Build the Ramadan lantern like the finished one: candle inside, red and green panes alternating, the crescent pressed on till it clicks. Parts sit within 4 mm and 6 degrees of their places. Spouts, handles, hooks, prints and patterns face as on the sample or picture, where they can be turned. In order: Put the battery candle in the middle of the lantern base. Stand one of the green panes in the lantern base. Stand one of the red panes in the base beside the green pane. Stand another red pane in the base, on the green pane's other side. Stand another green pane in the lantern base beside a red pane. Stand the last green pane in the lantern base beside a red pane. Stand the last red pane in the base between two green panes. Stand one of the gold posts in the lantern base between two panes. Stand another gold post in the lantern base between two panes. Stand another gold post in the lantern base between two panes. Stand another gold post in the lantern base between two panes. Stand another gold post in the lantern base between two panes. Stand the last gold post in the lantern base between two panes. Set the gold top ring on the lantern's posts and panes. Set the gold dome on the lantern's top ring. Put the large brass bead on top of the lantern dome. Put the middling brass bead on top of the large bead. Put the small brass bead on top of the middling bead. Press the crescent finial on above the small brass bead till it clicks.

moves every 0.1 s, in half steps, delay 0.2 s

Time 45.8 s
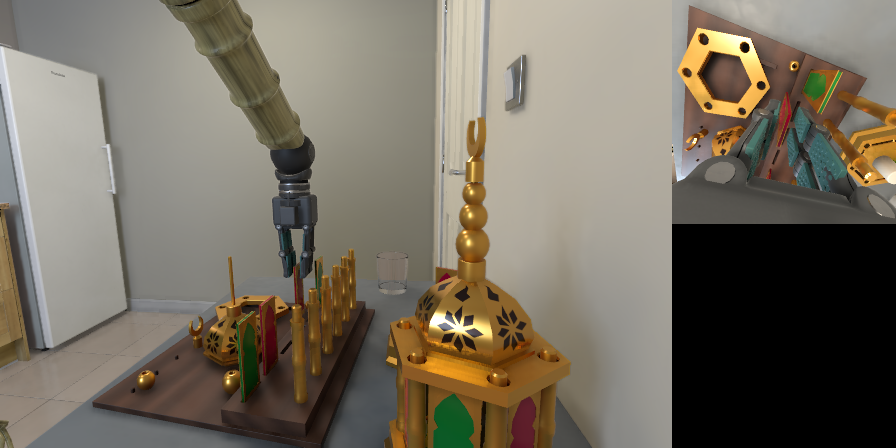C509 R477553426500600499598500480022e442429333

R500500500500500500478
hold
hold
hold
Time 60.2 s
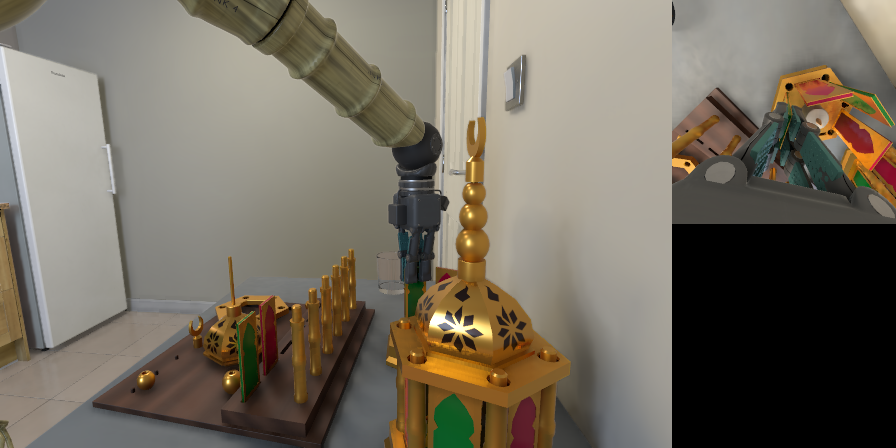C509 R533552409499600499534499406004e450446338

R499500502500500500504
hold
hold
hold
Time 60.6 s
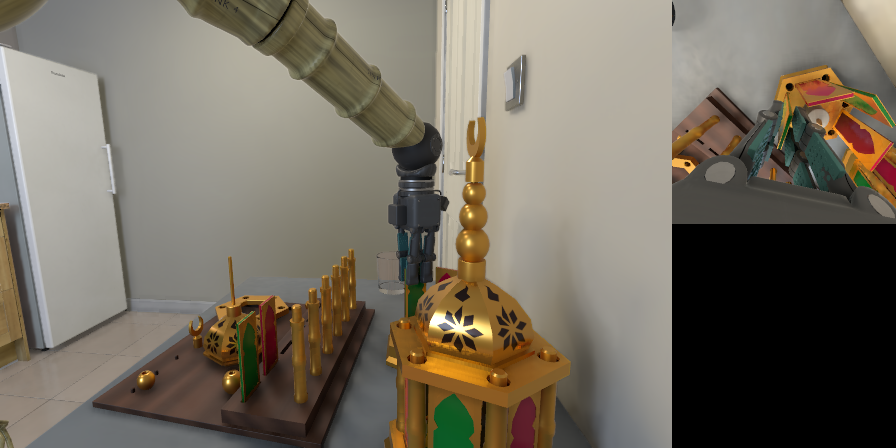C509 R534552409499600499534499406010e450447338

hold
hold
hold
R500480500500500500504
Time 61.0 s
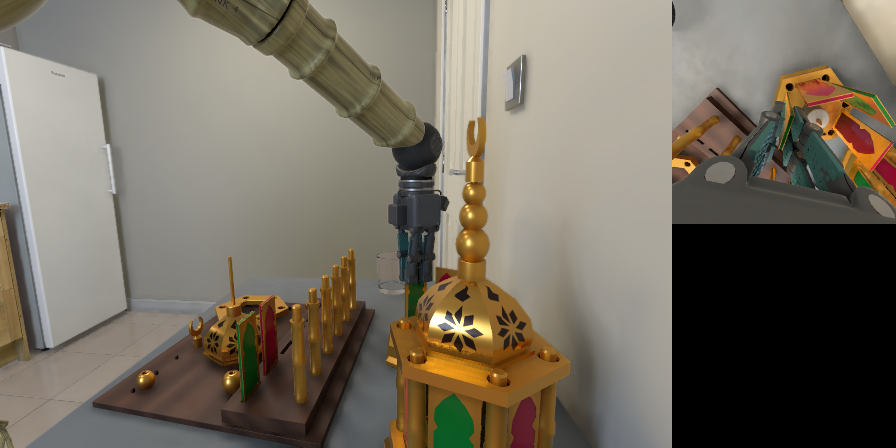C509 R534552409499600499534499406010e450446338

R498458499500498500500
R486436491500494500500
R469430479500490500500e480446461
R451440466500488500500e476438443
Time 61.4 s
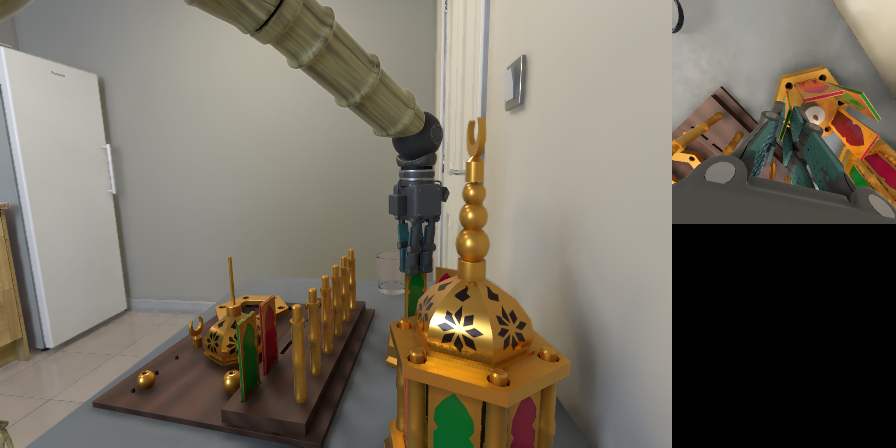C509 R532544408499600499536499407010e448441336

R437462455499484502500e474442434
R439480457499476502500
R447488464499470502508
R446494462499468502500
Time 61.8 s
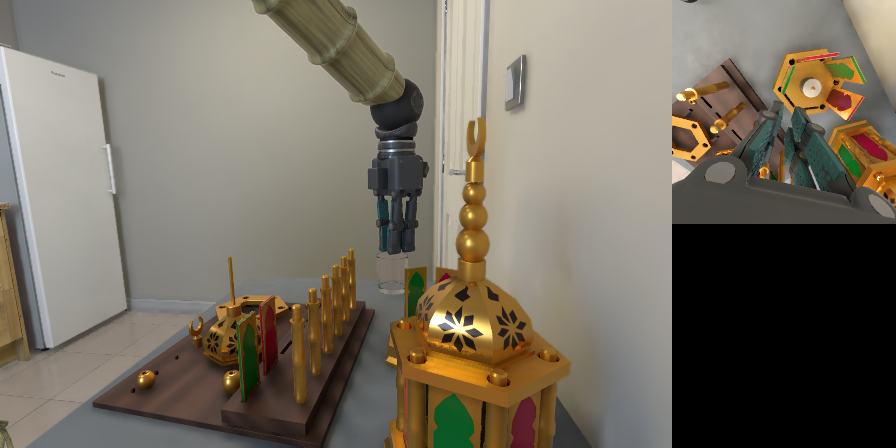C509 R520535399500600499548499412014e442429323

R437496457500466500500
R427496449500466500500e476470424
R421496443499468502500
R417500439499468502500
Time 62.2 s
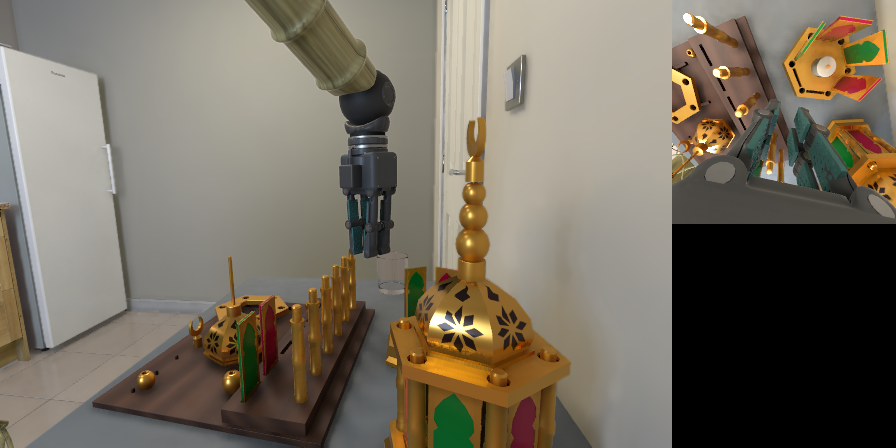C509 R507534390500600499568499427022e437421309

R417502441499468502500e468478421
R421500447499468502500e471486424
R430502452499468502500e475492432
R441506458499466502500
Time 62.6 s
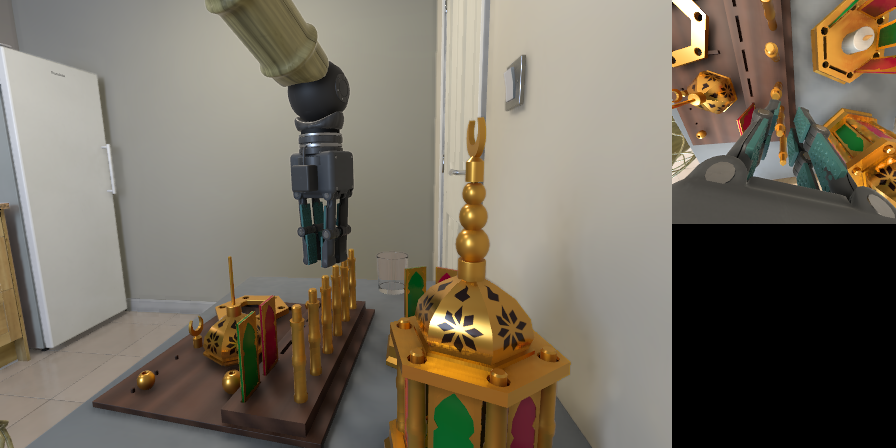C509 R489534377500600499584499446022e430416292

R447510463499468502500
R446514462499474502500
R442520459499482502500
R447528463500488500500e486506461
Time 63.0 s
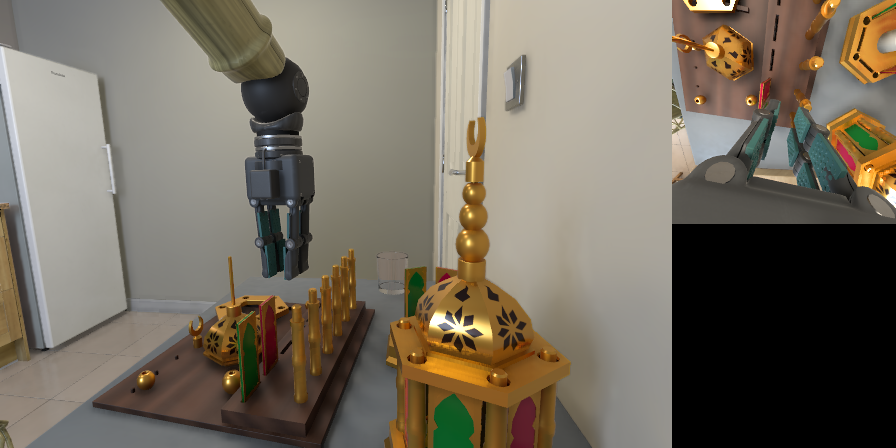C509 R476536368500600499594500467022e425415280

R457536470499492502500e495510471
R474536483499494502500e504510489
R489528494e506508500
R496514499e506506502
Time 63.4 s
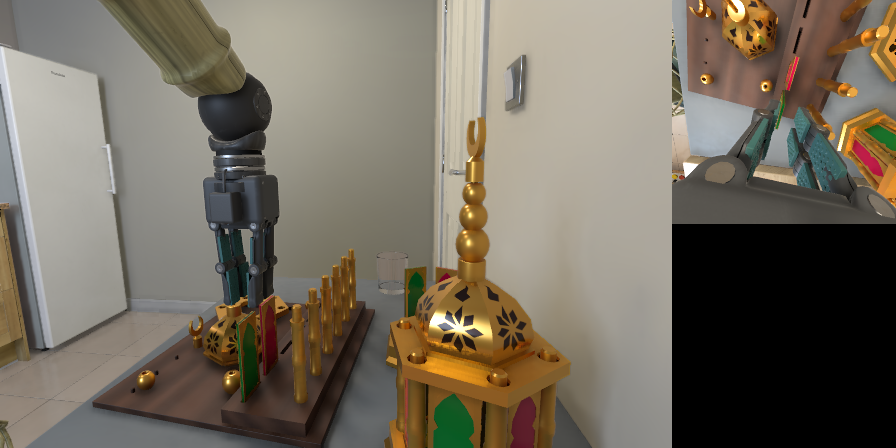C509 R467543362500600500597500474022e423417273

hold
hold
R499500502
hold
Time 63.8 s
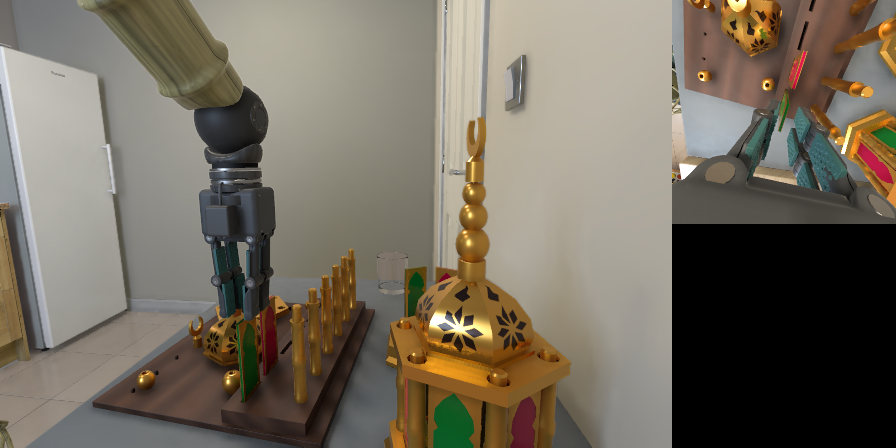C509 R466545361499600499597500474022e424417274

hold
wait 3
R499506502
R499514502500498500500
R499524502
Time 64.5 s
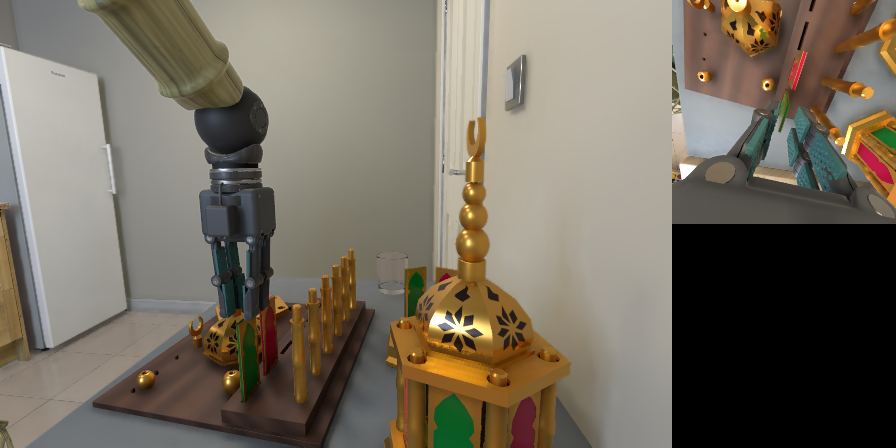C509 R466545362499600499597500474022e424417274

R500530500
R498530499
R498526499
R500514500
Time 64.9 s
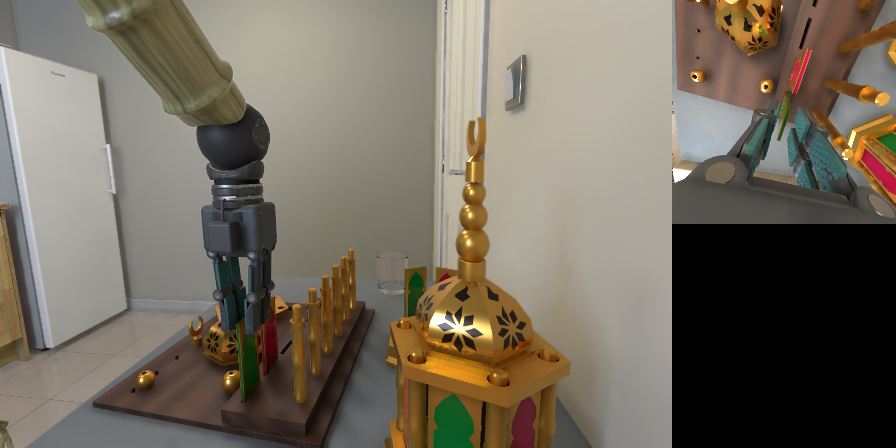C509 R466551362499600499597501475022e427419276

hold
hold
R497498501500500500478
hold
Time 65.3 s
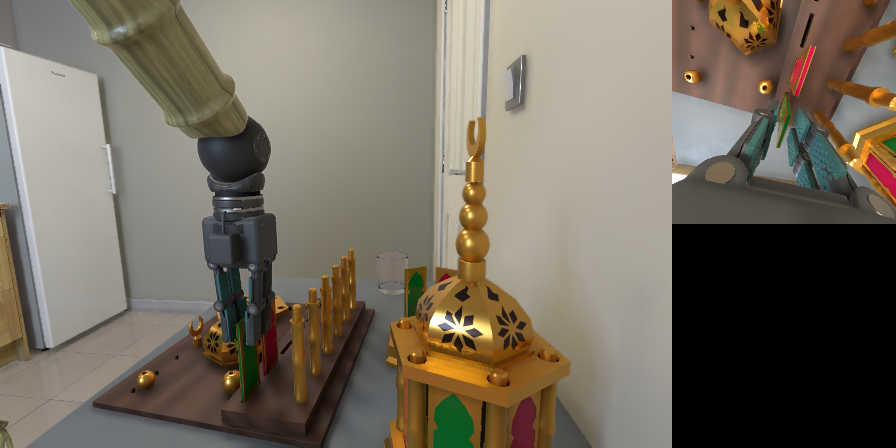C509 R466553362499600499597500475022e428420277

hold
hold
hold
hold
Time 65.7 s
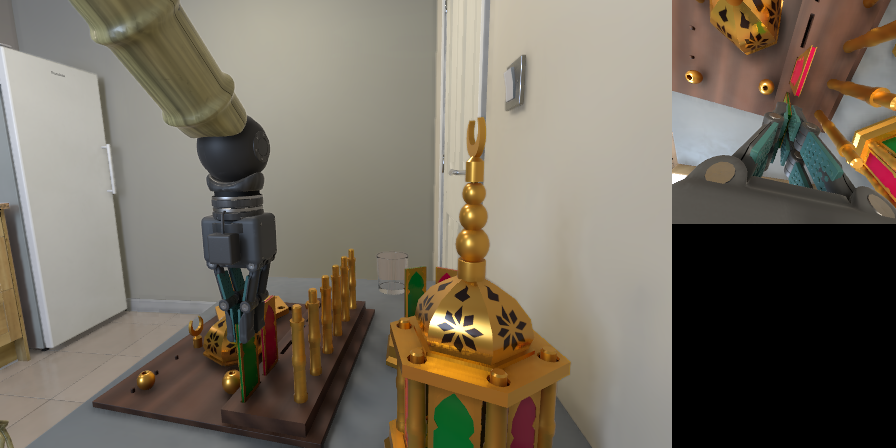C509 R466553362499600499597501475004e428420277

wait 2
R500482500e493498491
R500462500e484490484
R500442500500496500500e478484478
R499428502500490500500e473480474
R499412502500486500500e466478471
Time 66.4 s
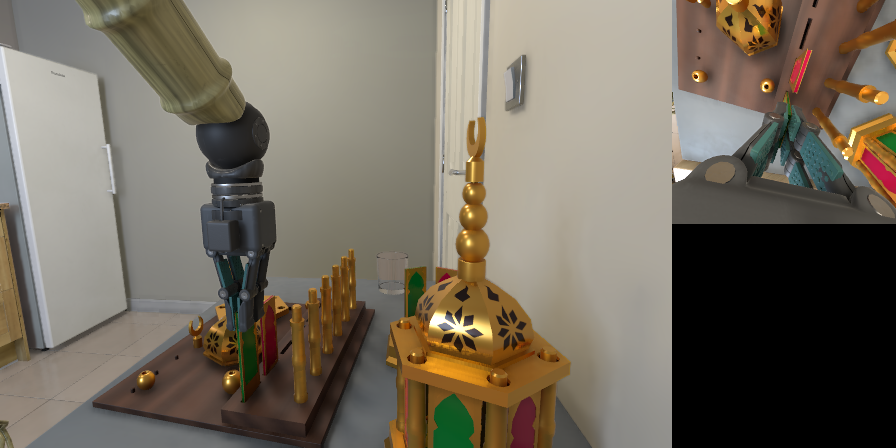C509 R466546361499600500597501476004e425418274

R500400500498484499500e463480468
R504394501500482500500
R511398506500482500500
R530414512499478502500
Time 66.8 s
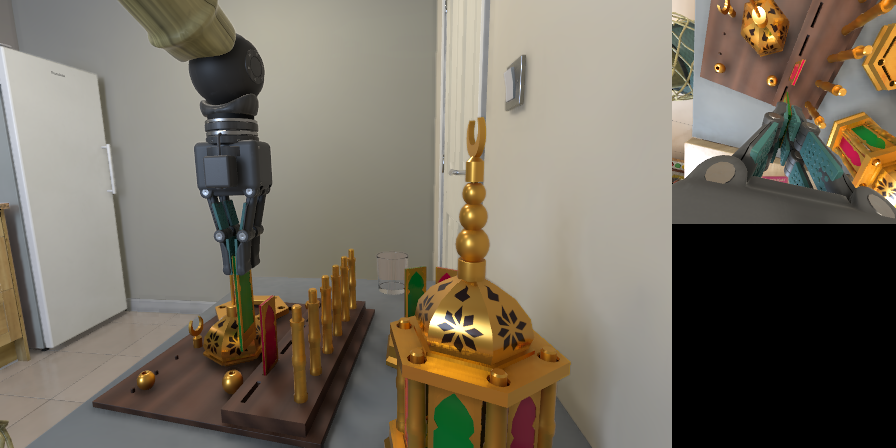C509 R467525362500600500599500488004e417413267

R548436519499474502500e511506510
R564464524500470500500e529518521
R573486528501468498500e541524529
R584500532501466498500e549530541
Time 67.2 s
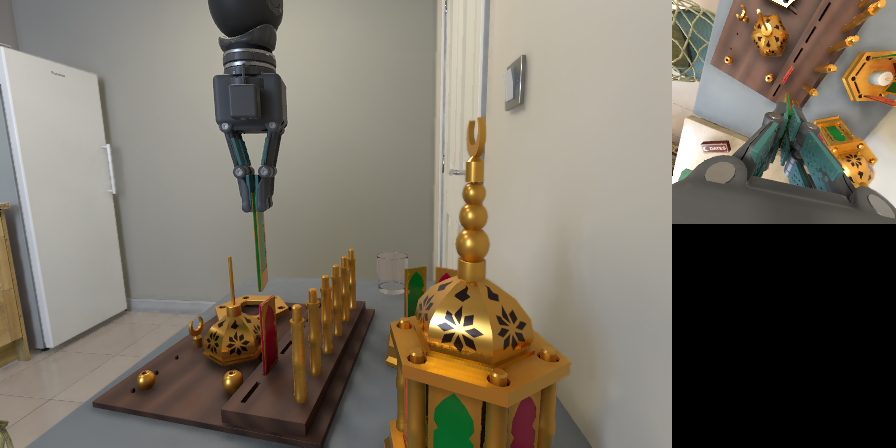C509 R476510365499600499600501508004e418413268

R593508537500464500500e554534551
R597512538501466498500e556538553
R599514537501466498500e553540555
R598512534501466498500e552544558
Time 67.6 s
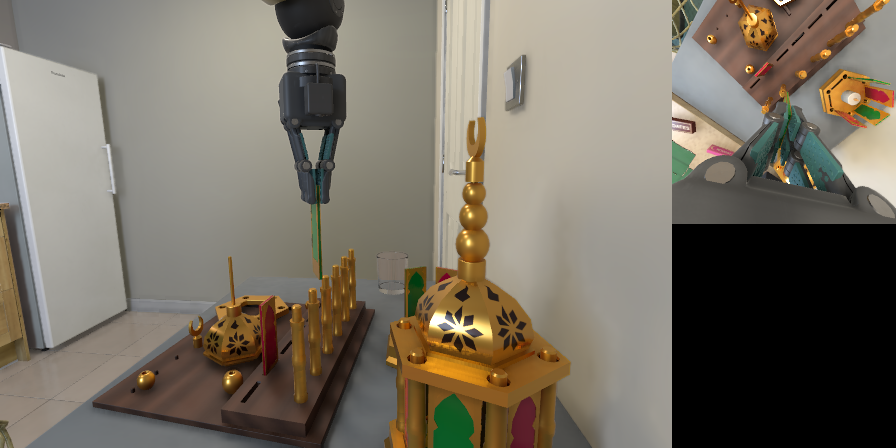C509 R496511373499600499594502533004e429421279

R596514536499464497500e549546560
R584518532499464496500
R571526527501466496500
R560542523501472498500
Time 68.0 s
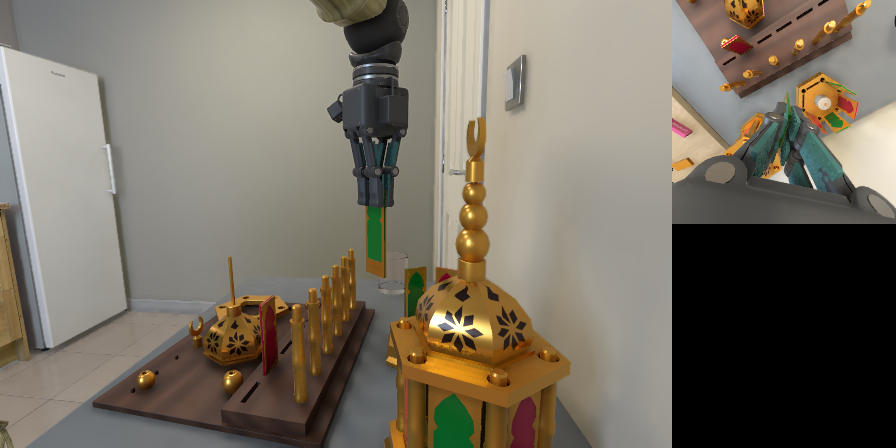C509 R517514380499600499582502557004e440431291

R554560521501478498500
R539582516501484498500e531552526
R521594507501486498500e528552512
R508588501501490498500e521544505
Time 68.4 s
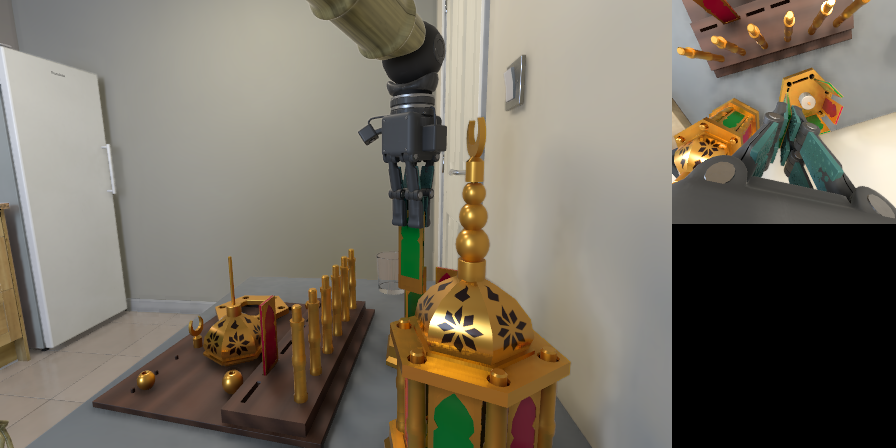C509 R528526384499600499570501571004e448441300

R500574500501492498500e515534501
R497552501501494498500
R497534501500496500500
R500514500
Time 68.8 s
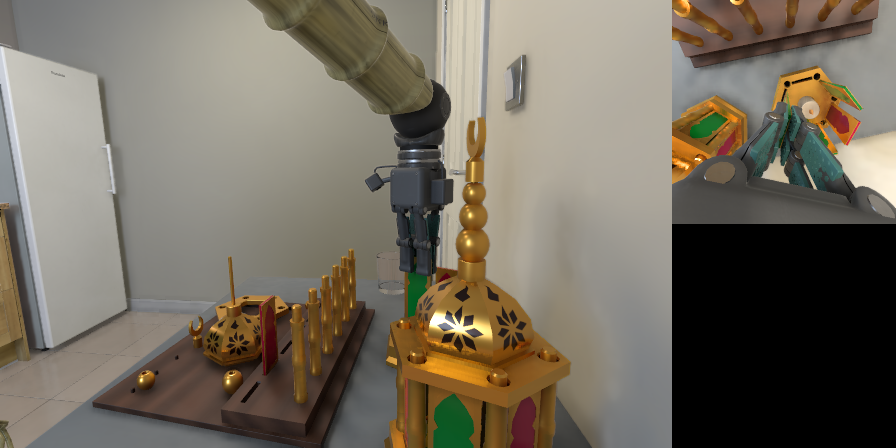C509 R529543384500600499565501576004e451449300

R500504500
hold
hold
hold
R500504500
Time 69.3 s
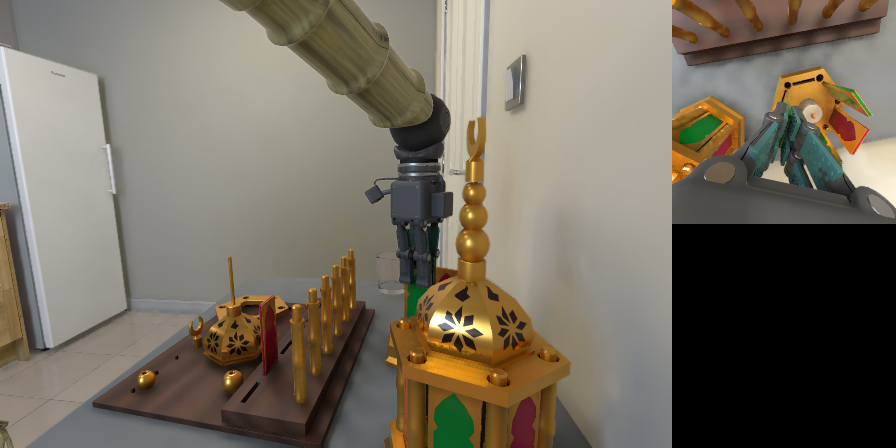C509 R529545384499600499565501576004e452450301

R498508499
R498516499
R500522500
R499526502
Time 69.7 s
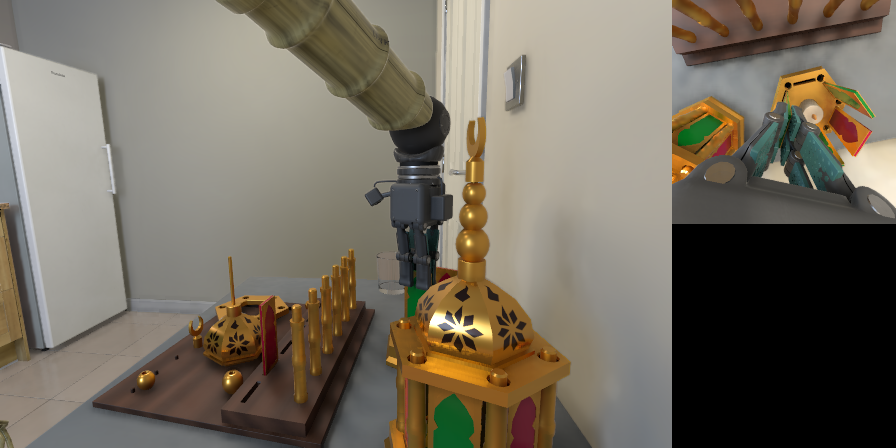C509 R529547384499600499565501576004e452451301

R499524502
R499514502
hold
hold
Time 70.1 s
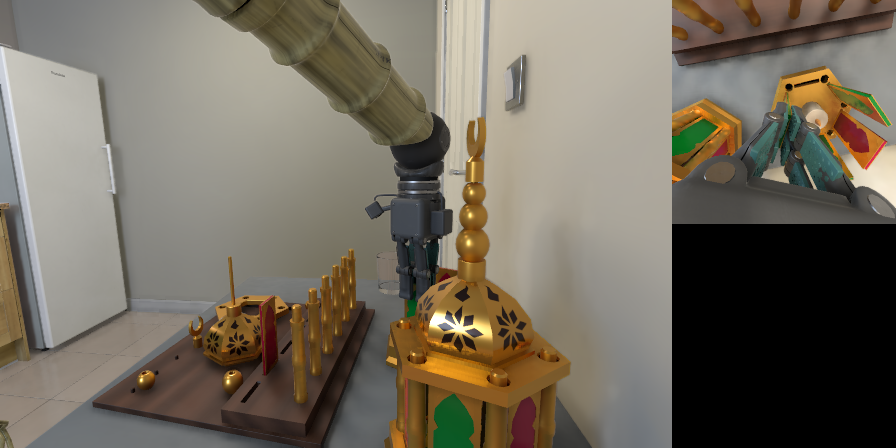C509 R529552384499600499565501576004e453453302

R500500500500500500510
R500500500500500500504
hold
hold
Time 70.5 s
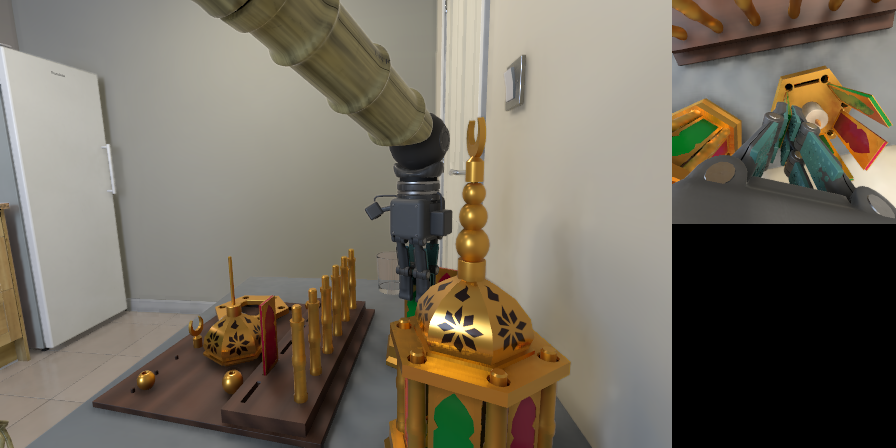C509 R529552384499600499565501576016e453453302

hold
hold
hold
R500480500500500500504
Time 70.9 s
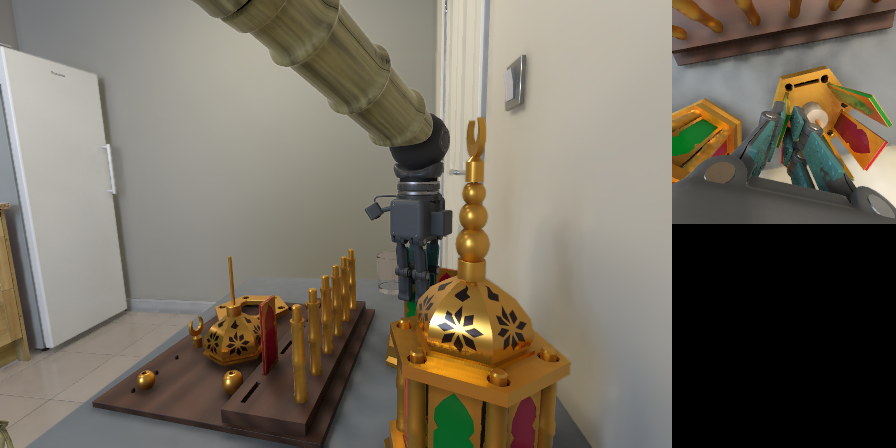C509 R529552384499600499565501576010e453453302

R497456501e494484494
R487432500500510500500e486468487
R473422497500520500500e479454482
R453432494500524500500e471446473
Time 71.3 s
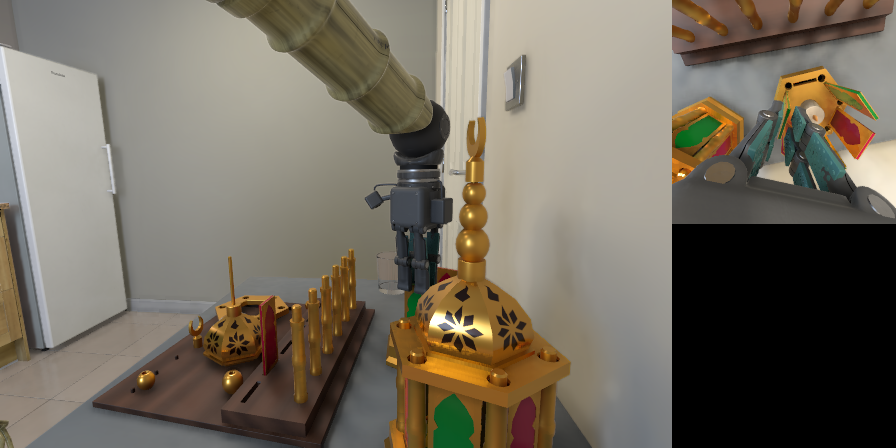C509 R528543384499600499567501574014e451449300

R437454493500526500500e471450469
R441476494500530500500
R455490495499532502508
R457498496499534502500
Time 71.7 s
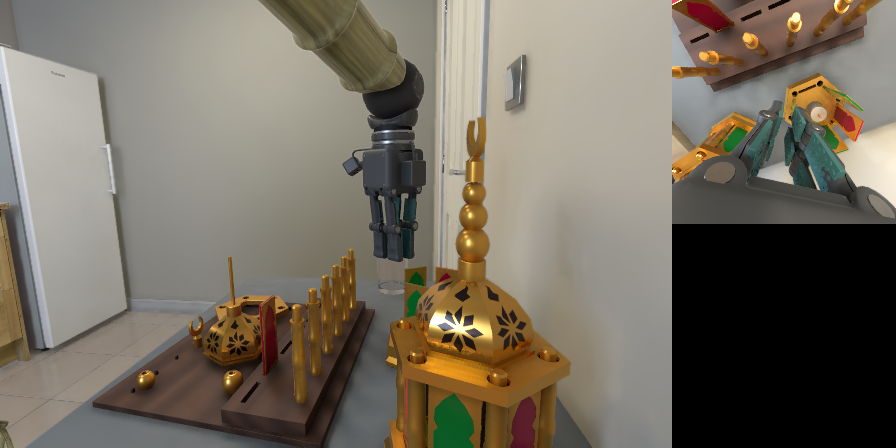C509 R516532383500600499581500559014e445438294

R453500494499534502500
R445502493500534500500e481474483
R439504493500534500500e479472480
R435508492500534500500e476470483
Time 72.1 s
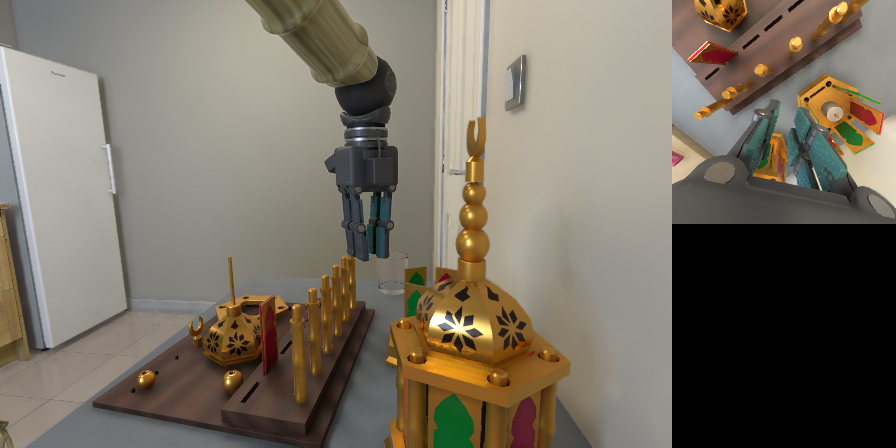C509 R506532381500600499593500536022e440431291

R432510493499534502500e475468487
R437510493499534502500e478472490
R445508493500534500500
R451510494500534500500
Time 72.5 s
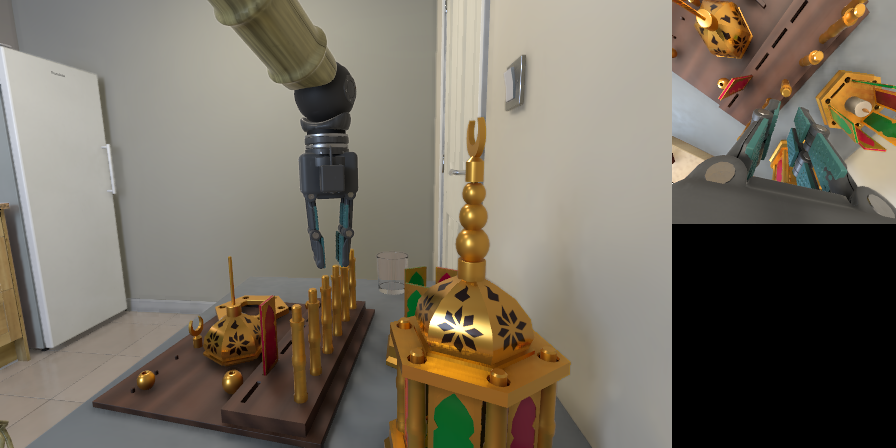C509 R492534380500600499599500511022e435424288

R455510495499534502500
R455512495499530502500
R453516496500524500500e485482499
R447524494500518500500
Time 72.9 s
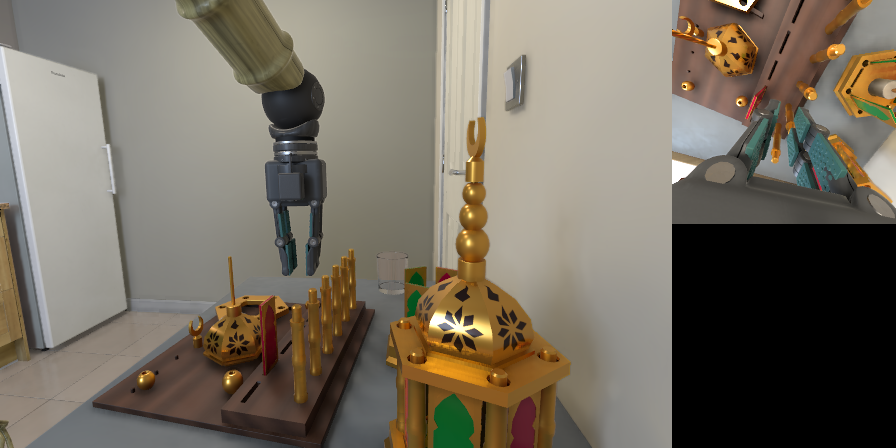C509 R481537378500600499599500485022e431418288

R447530494500510500500
R463530496499506502500
R482524498499504502500
R494514500
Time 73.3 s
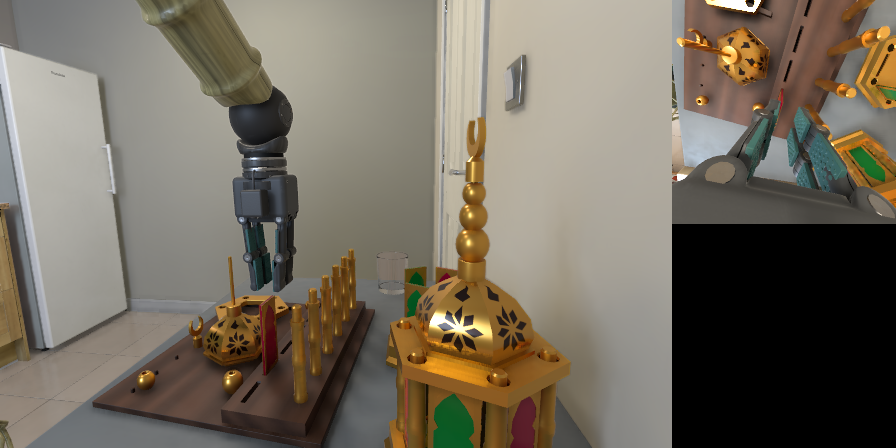C509 R471543377500600499597500476022e429415289

hold
hold
hold
R500508500
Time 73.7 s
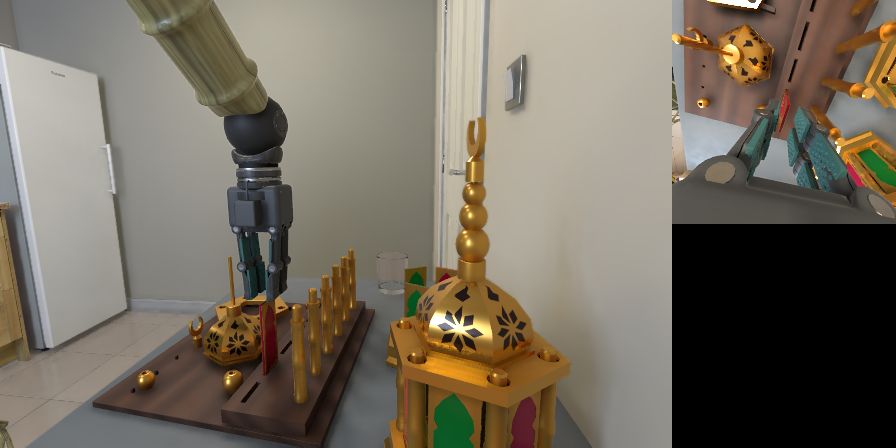C509 R470545377500600499597500475022e429416290

R500516500
R500526500
R499532502e515516505
R499530502
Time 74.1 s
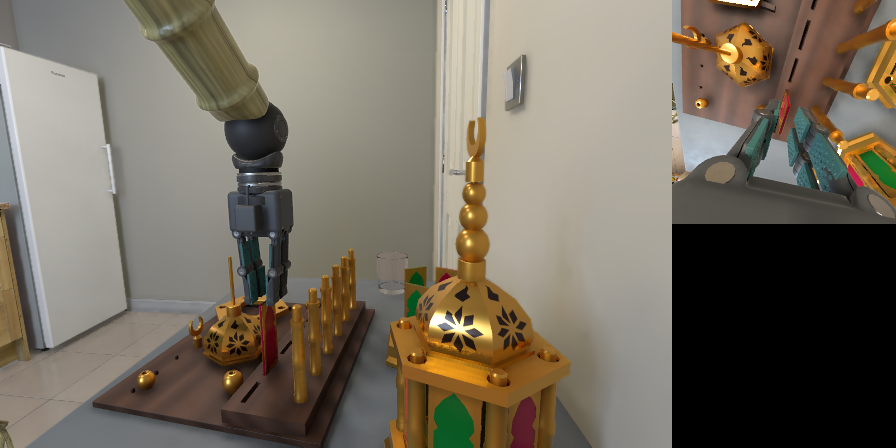C509 R470548377499600499597500475022e430417291

R500524500
R500512500
hold
hold
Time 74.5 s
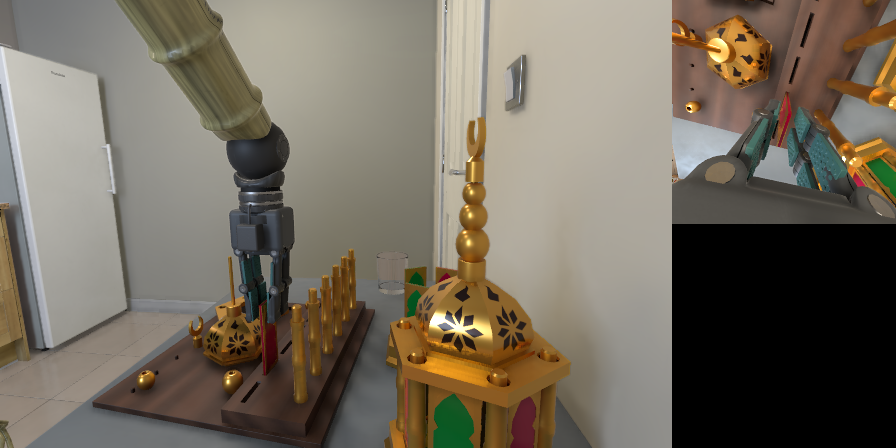C509 R470554377499600499597500475022e433419293

R500500500502500501478
hold
hold
hold
